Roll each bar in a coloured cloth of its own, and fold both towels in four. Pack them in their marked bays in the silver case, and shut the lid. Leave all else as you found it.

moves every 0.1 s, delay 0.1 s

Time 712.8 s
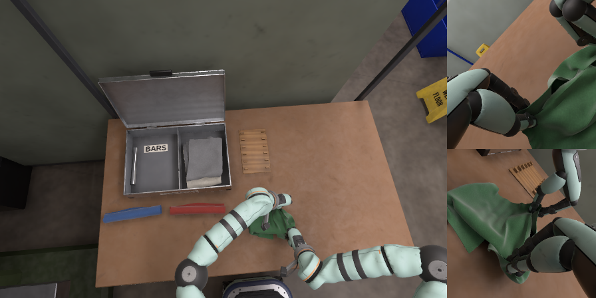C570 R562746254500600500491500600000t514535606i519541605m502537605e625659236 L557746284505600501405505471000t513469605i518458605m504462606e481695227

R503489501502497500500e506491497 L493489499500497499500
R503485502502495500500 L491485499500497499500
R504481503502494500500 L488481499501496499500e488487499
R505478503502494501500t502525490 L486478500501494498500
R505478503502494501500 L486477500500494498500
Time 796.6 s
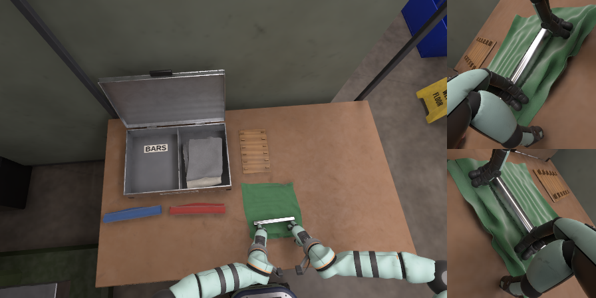C570 R570757257500600500464500593034t512516604i518563605m503562605e644679228 L537757254500600500481500402034t513484604i518437605m503438605e466686209

Rm500501501 Li500500501
hold
Rt500502501i500498501m500498501 Lt500498501i500501501m500502501
Rt500504500i500496500m500495500 Lt500496500i500505500m500504500
Rt500505500i500495500 Lt500495500i500506500m500505500
Rt500505500i500494500m500495500 Lt500495500i500506500m500505500
Rt500504500i500495500m500495500 Lt500496500i500506500m500505500
Rt500504500i500495500m500495500 Lt500496500i500506500m500505500
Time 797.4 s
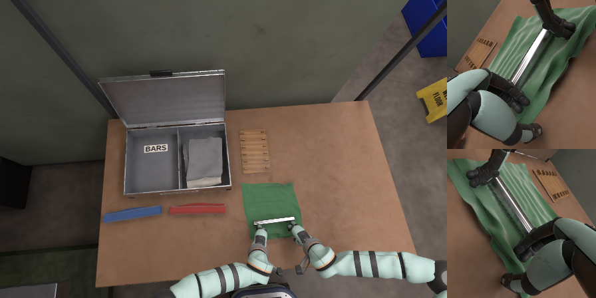C570 R569757258500600500464500593026t512520604i518559605m503558605e644679228 L537757254500600500481500402025t513479604i518441606m503442605e466686209

Rt500504500i500494500m500495500 Lt500496500i500507500m500505500
Rt500504500i500494500m500495500 Lt500496500i500507500m500505500
Rt500504500i500494500m500495500 Lt500496500i500502499m500505500
Rt500504500i500492499m500494500 Lt500495500i500501499m500505500
Rt500504500i500491499m500495500 Lt500495500m500505500
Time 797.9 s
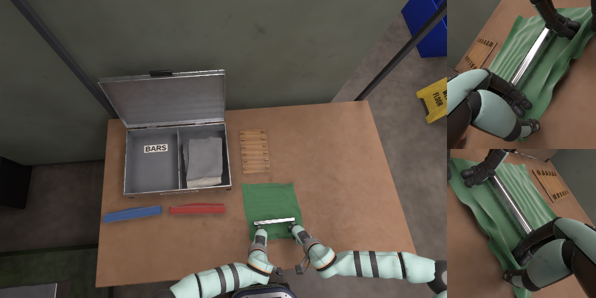C570 R569757258500600500464500593016t513525604i518555606m503552605e644679228 L537757254500600500481500402014t513474605i518447606m503449605e466686209

Rt500504500i500491499m500494500 Lt500495500m500505500
Rt500504500i500492499m500494500 Lt500495500m500505500
Rt500504500i500499499m500494500 Lt500494500m500505500
Rt500505500m500494499 Lt500493499i500499500m500500499
Rt500505500m500495499 Lt500493499m500499500
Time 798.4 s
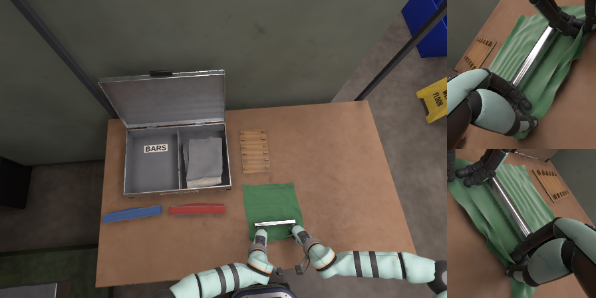C570 R569757257500600500464500593002t513531605i518547606m503543606e644679228 L537757254500600500481500402005t513469605i517448605m503455605e466686209

Rt500505500 Lt500492499
Rt500506500m501499500
Rt500507499
Ri500498500m501497499 Lt500493497i500503499m500502499
Rt500509497i499495499m500495498 Lt501489496i500506499m500504499
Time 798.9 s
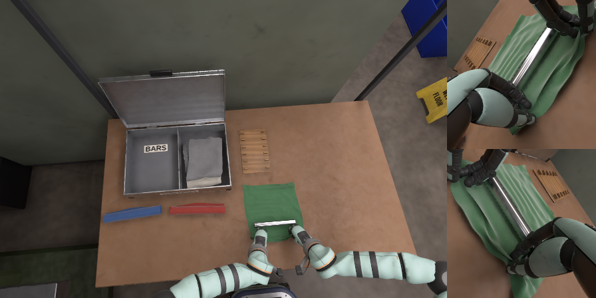C570 R569757257501600500464501593000t513534606i518549605m503541606e644679228 L537757254500600499481499402001t513464605i518447605m503455605e466686209

Rt500512495i499493498m500494497 Lt501490496
Rt500512495m500494497 Li500505499
Ri500495498
hold
R500501499
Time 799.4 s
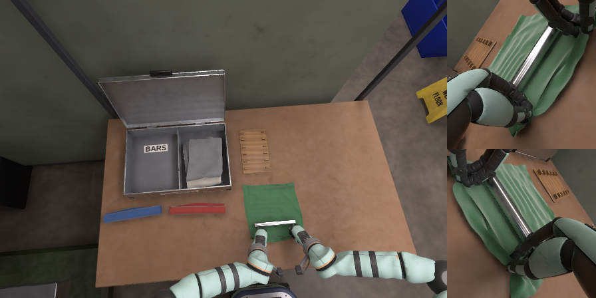C570 R569757257501600499464501593000t514535605i518547605m502540605e644679228 L537757254500600500481500402000t514457603i518450605m503458604e466686209

L500501499
hold
hold
hold
R499501499
L501501499
hold
hold
hold
R499501499
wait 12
R499500499 L501500499
R499498500 L501498499
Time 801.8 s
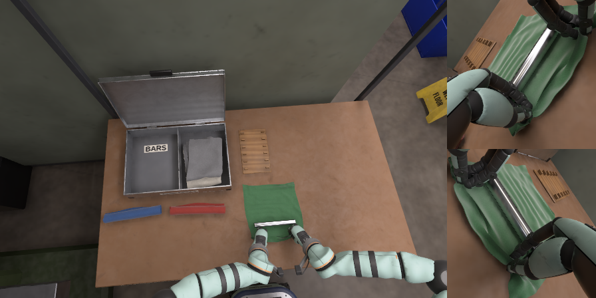C570 R569757257501600499464501593000t514536605i518547605m502540605e643679228 L537757254500600500481500402000t513457603i518450605m503458604e466686209

R500495501 L500495500
R500492501 L500492500
R500489501 L500489500
R500488502501500501500 L500488501
R499488503 L500488503
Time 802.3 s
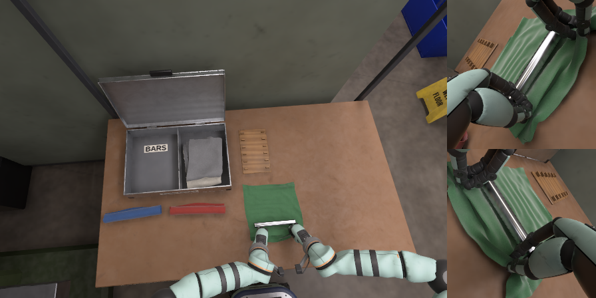C570 R569754258501600499464501593000t514536605i518547605m502539605e644677228 L537754255500600500481499402000t513457603i518450605m503458604e466684209

R499488505 L500488504501500500500
R500489506 L499489505
R500490506 L499490506e502492501
R499491506 L500491506
R499492504 L500492505t500499500i500502500
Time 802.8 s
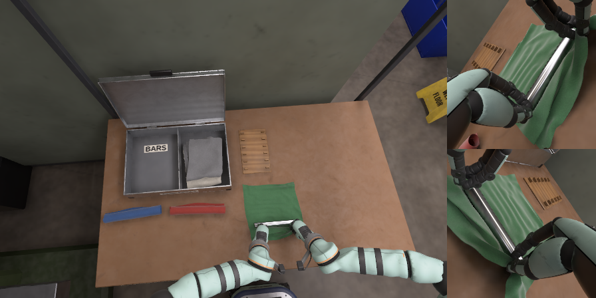C570 R569749262500600500464500593000t514536605i518547605m502539605e644673227 L537749258500600500481500402000t513457603i518450605m503458604e466680209

R500495502 L500494503t500502500i500501500m500499500
R500496501 L500496501
hold
hold
R500499499
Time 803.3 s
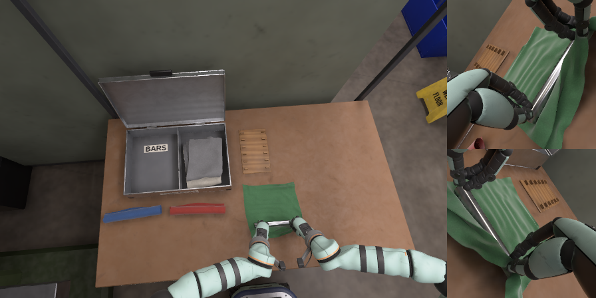C570 R568746263500600500464500593000t514536605i518547605m502539605e644672227 L537747260500600500481500402000t514459603i518449605m503458604e467679209

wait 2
L500499499500501500500t499506502i500498500m500495501
R500500498 L500499498500503500500t499518502i500492500m500488501
R500501497 L500500498500505500500t499523502i500488500m500484501
R500501497 L500500497500507500500t500521500i500489500m500483500
R499502496 L500501496500510500500t500513500
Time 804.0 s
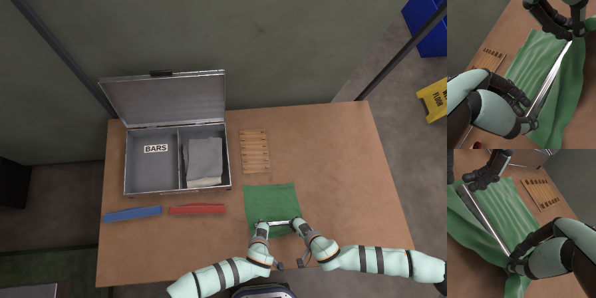C570 R568747263500600500464500593000t514536605i518547605m502539605e644672227 L537747259500600500477500403014t513472605i518443605m503448605e466679209

R498503496 L501501496500512500500
R499503496 L501501496500512500500
R499503496 L501501496500512500500
R499503495 L501501496500512500500
R499503495 L500501496499512500500
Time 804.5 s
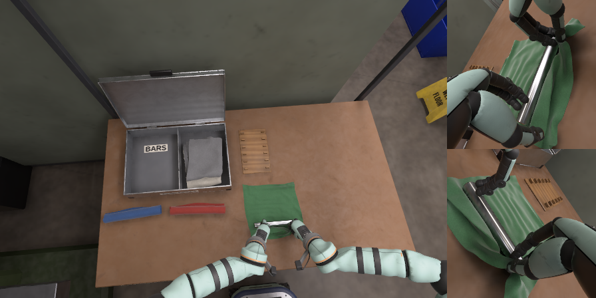C570 R567750261500600500464500593000t514536605i518547605m502539605e643674228 L537748257499600500454500411036t513485605i518437605m503436605e463680207

R499503496 L500502496499513500500
R499503496 L501501496500512500500
R499502496 L501501496500510500500
R500502496 L501501497500509500500
R500501497 L500500498500506500500
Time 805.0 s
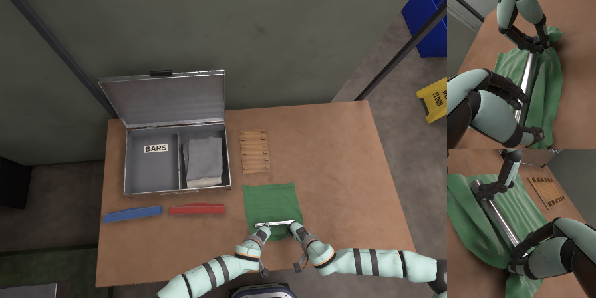C570 R567752259500600500464500593000t514536605i518547605m502539605e643676228 L538750256499600500436499423036t513485605i518437605m503436605e461679206

L500499498500503500500
L501499498500502500500
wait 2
L500498499
R500499498
hold
